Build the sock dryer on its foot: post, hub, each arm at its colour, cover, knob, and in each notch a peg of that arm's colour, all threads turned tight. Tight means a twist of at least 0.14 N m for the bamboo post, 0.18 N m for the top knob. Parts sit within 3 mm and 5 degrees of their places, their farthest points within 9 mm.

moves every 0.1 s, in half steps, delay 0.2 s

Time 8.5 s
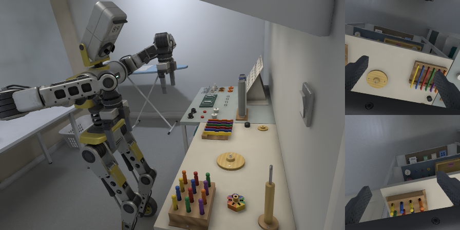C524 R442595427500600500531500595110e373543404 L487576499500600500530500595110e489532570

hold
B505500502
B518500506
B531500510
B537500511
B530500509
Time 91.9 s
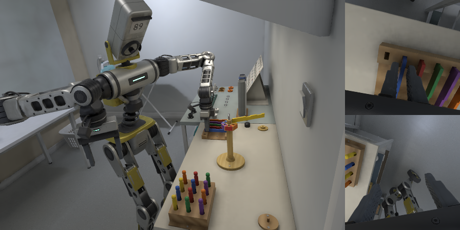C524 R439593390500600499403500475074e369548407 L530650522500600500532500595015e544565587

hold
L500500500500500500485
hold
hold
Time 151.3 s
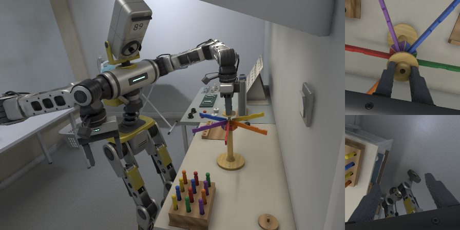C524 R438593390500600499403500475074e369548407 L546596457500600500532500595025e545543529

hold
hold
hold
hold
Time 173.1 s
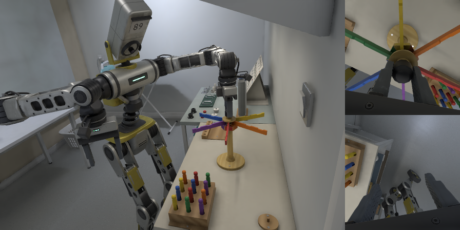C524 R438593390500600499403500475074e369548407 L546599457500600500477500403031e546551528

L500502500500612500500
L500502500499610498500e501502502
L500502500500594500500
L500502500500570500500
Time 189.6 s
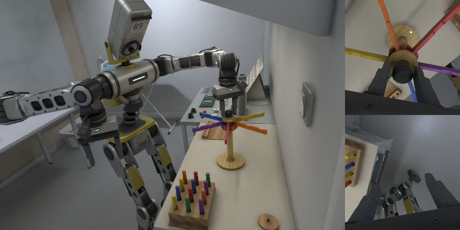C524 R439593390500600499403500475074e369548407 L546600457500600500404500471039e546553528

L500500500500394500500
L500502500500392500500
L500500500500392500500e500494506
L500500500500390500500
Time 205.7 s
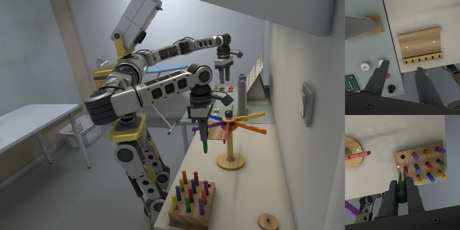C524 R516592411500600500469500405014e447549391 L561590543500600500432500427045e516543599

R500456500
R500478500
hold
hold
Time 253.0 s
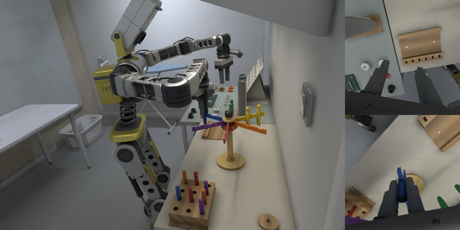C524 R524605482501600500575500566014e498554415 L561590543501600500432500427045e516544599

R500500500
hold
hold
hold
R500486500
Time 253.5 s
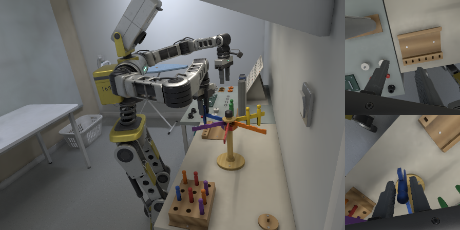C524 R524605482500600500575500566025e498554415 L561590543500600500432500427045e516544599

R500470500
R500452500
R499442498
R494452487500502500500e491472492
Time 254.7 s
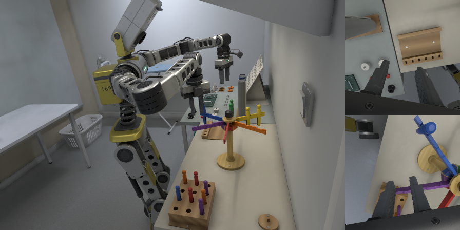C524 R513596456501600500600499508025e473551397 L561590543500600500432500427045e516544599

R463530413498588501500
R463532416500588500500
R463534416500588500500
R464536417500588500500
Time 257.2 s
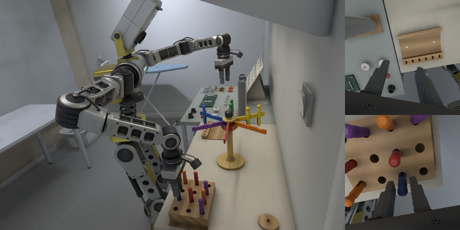C524 R488641398500600500469500405025e425551393 L561590543500600500432500427045e516544599

R500500500
R500500500500500500475
hold
hold
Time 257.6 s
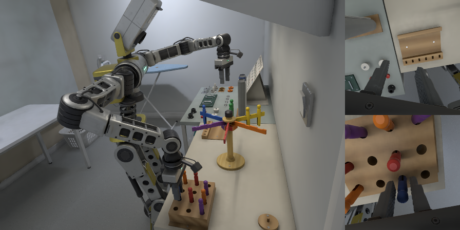C524 R488642398500600500469500405017e426551393 L561590543500600500432500427045e516544599

hold
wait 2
R500486500
R500470500
R500446500e472502508
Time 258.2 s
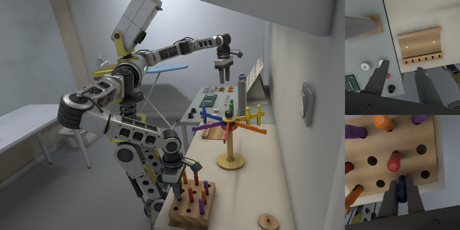C524 R488641398500600500469500405014e425550393 L561590543500600500432500427045e516544599

R500424503e469502510
R501408504500494500500e468500511
R505402509500484500500e481502508
R515398524501460502500
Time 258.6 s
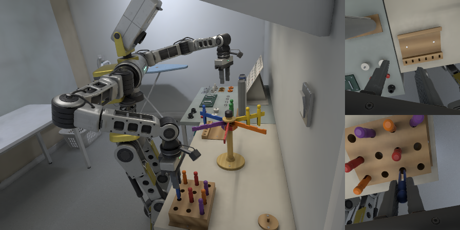C524 R488626399501600499471500404014e418550395 L561590543500600500432500427045e516544599

R524398538501436502500
R531410552501420502500
R537424563500412500500
R543436573500410500500
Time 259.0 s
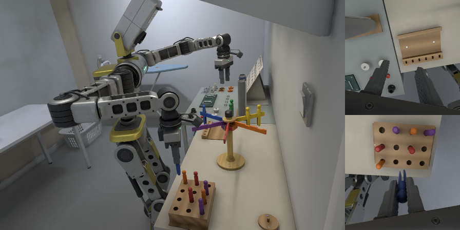C524 R492604406500600500512500401014e421551394 L561590543500600500432500427045e516544599

R547446578501410502500
R548456582501410502500
R550462584500410500500
R551468585500412500500
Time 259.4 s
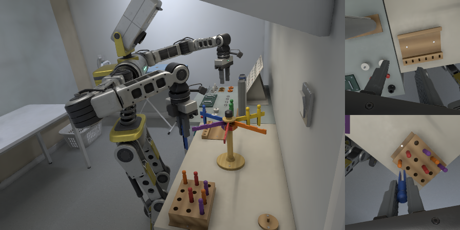C524 R502592422500600500572500431014e438551391 L561590543500600500432500427045e516544599

R551476588500412500500
R552482590500412500500e610490522 Le500502500
R553484588500410500500e608486532
R555488590501410502500e604486540
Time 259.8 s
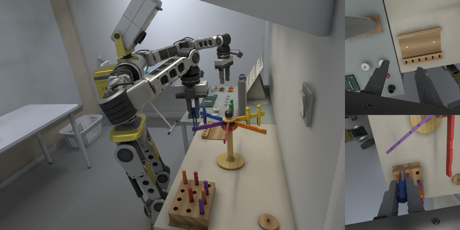C524 R513586441500600499600500491014e463550393 L561590543501600500432500427045e516544599

R553494591501414502500e601494548
R553498591502426499500
R551500588502440499500
R542506572502462499500
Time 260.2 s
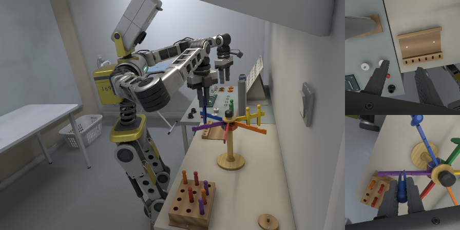C524 R525584461500600499586501551014e485548404 L561590543501600500432500427045e516544599

R531510552500484500500
R518512527500496500500
R505514509
R500510500
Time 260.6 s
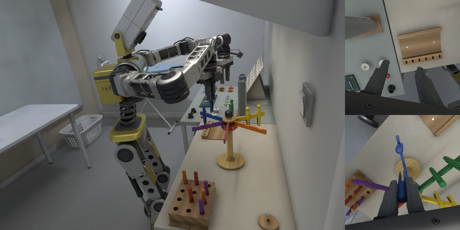C524 R532586473499600499575501566014e496549413 L561590543500600500432500427045e516544599

hold
hold
R502510499
R502522499
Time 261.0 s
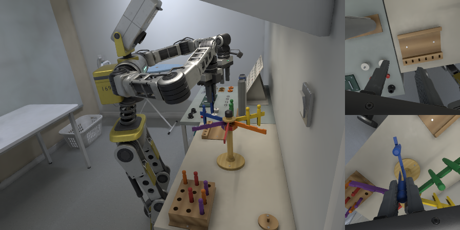C524 R532588473500600500575501566014e496549413 L561590543500600500432500427045e516544599

R502532499502498499500
R500538500
R499546498
R500556500
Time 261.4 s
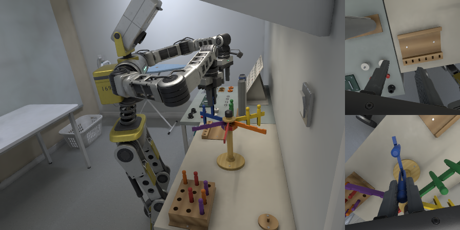C524 R532593473500600500575500567014e495552412 L561590543501600500432500427045e516544599

R500554500
R499544498
R499536498
R500530500498500501500
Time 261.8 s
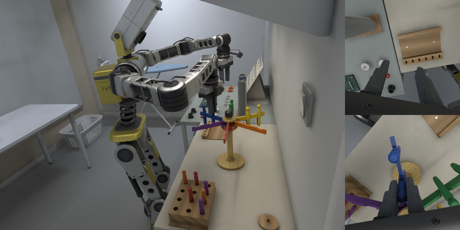C524 R532602473500600500575499567014e494556411 L561590543500600500432500427045e516544599

R500520500
hold
hold
R499506498
R499500498500500500511
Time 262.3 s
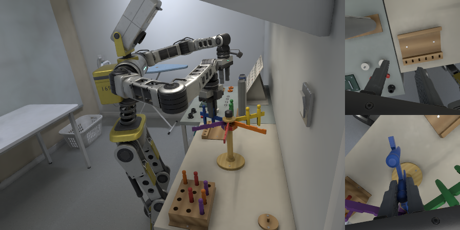C524 R532605473500600500575500567014e494557412 L561590543501600500432500427045e516544599

R500498500
hold
R500498500
hold
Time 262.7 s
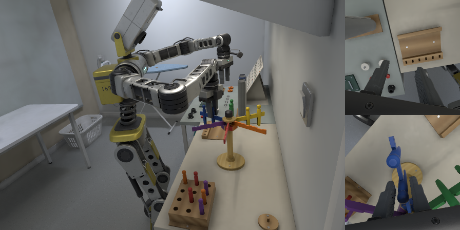C524 R532605473500600500575500567025e494557412 L561590543500600500432500427045e516544599

hold
R500488500
R500472500
R501454502e504474502
R500446500
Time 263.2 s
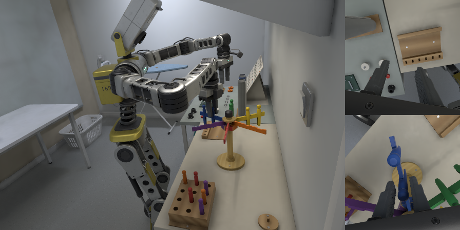C524 R532602473501600500575500567025e494556412 L561590543500600500432500427045e516544599

R496456495
R491474486
R476484465500498500500
R461484444500494500500
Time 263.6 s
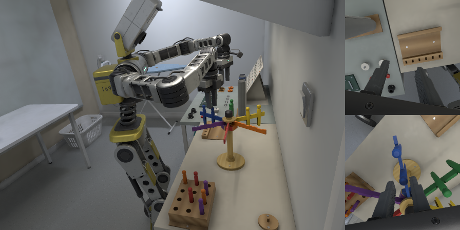C524 R531593472501600500574500567025e494551411 L561590543500600500432500427045e516544599

R446488423500486500500
R437494407498480501500
R432504400500476503500
R430512402500474503500
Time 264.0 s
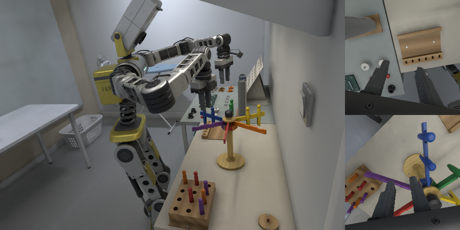C524 R520590456501600500568500573025e478551399 L561590543500600500432500427045e516544599

R434524404500474500500
R437538407500474500500
R439554412498474501500
R444568421498474501500
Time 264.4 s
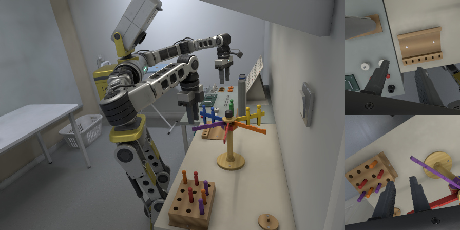C524 R506595435501600500553499585025e449552391 L561590543500600500432500427045e516544599

R456586435500474500500
R467598449500476500500
R479598466498482501500e479496502
R487588482498490501500e502504499
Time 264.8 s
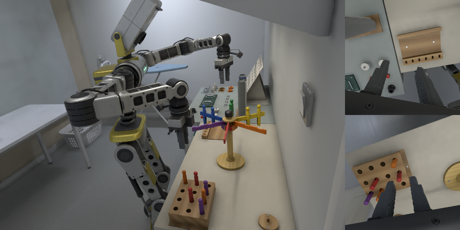C524 R496614420500600500536500593025e430549392 L561590543500600500432500427045e516544599

R496564493499496498500e509506498
R499538498
R500516500
hold
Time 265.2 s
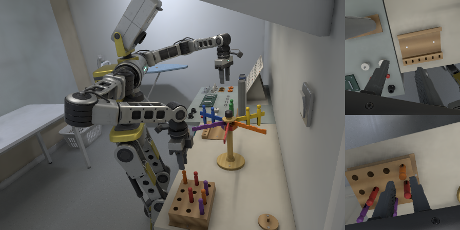C524 R494628418500600500531500595025e431550392 L561590543500600500432500427045e516544599

hold
R500514503
R500530503
R500544500
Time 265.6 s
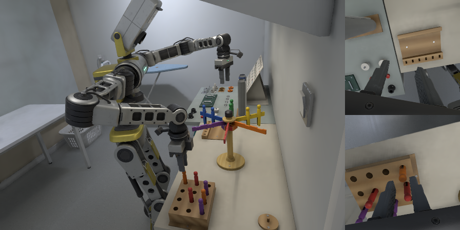C524 R494630418500600500531500595025e432550392 L561590543500600500432500427045e516544599

R500552500
R499548498
R500534500
R500518500500500500500
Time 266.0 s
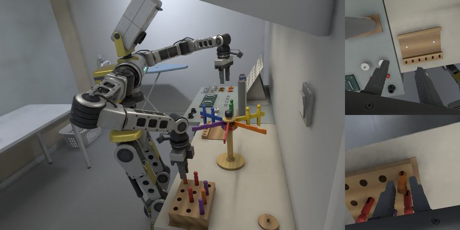C524 R494640418500600500531500595025e436551391 L561590543500600500432500427045e516544599

hold
hold
R500500500500500500475
hold
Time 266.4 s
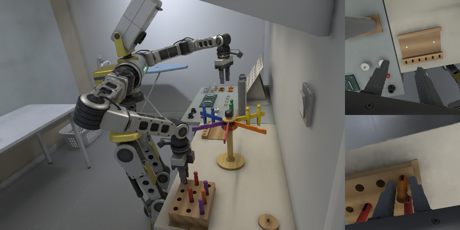C524 R494642418500600500531500595025e437552391 L561590543500600500432500427045e516544599

hold
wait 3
R500486500
R500468500
R500444500
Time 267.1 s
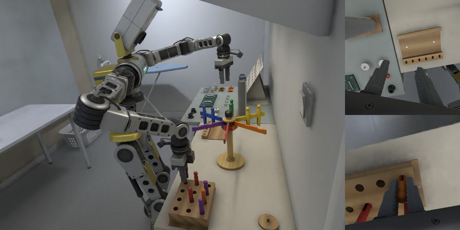C524 R494642418500600500531500595014e437552391 L561590543500600500432500427045e516544599

R500424500
R504408502
R510400502500504500500
R525394505500512500500e504510499
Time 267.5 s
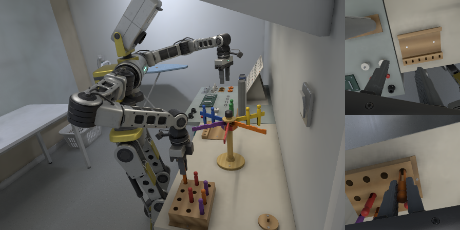C524 R494628418500600500531500595014e431549392 L561590543500600500432500427045e516544599

R545390510501518502500
R567398511501520502500
R583410514500522500500
R596424518500524500500
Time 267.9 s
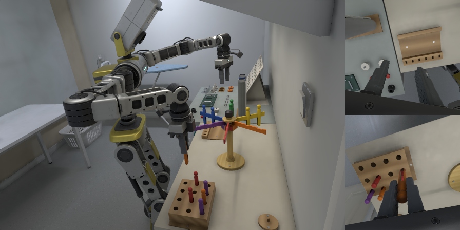C524 R501605420500600500540500592014e437551391 L561590543500600500432500427045e516544599

R606436520500524500500
R615448521500524500500
R617460521499524498500
R619470523499524498500e611488545
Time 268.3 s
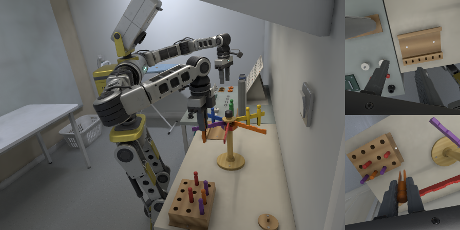C524 R522589423500600500555500583014e463552393 L561590543501600500432500427045e516544599

R620480522499524498500e605484553
R622490520499522498500e600484562
R619500520499520498500
R601508517499514498500
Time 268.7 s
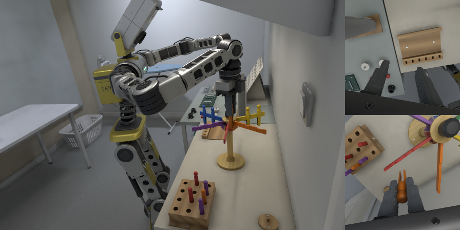C524 R548583428499600500569500572014e487549405 L561590543501600500432500427045e516544599

R576516512
R544520505497502497500
R517522499
R503514497
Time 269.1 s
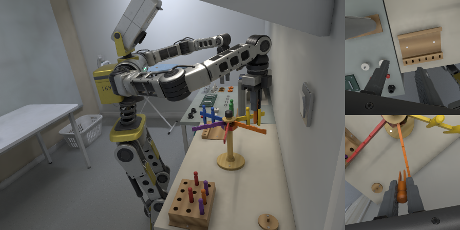C524 R567585432499600500575501566014e500548417 L561590543500600500432500427045e516544599

hold
hold
hold
R502512499
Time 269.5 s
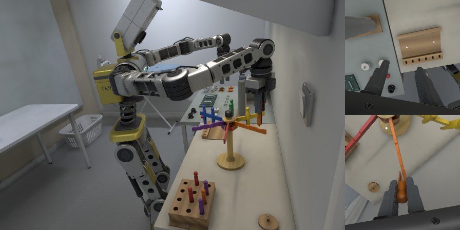C524 R568587432500600499575500566014e499549417 L561590543500600500432500427045e516544599

R502526499
R500534500
R500538500
R500546500
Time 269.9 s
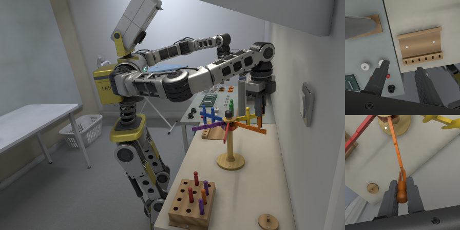C524 R568592432500600499575500566014e499550416 L561590543500600500432500427045e516544599

R500558500
R500558500
R500550500
R500540500
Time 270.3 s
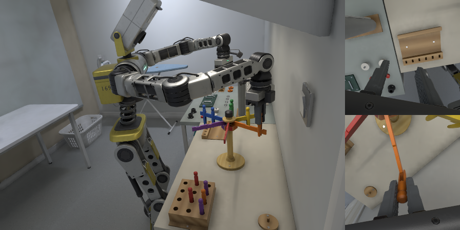C524 R569600432500600499575500566014e499554416 L561590543501600500432500427045e516544599

R500532500
R500522500
R498514501
hold
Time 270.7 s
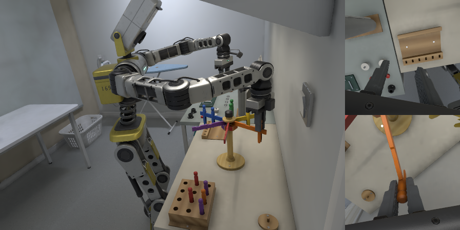C524 R569605432501600499575500566014e498556416 L561590543501600500432500427045e516544599

hold
R498506501
R498500501501500502511
hold
R500500500
hold
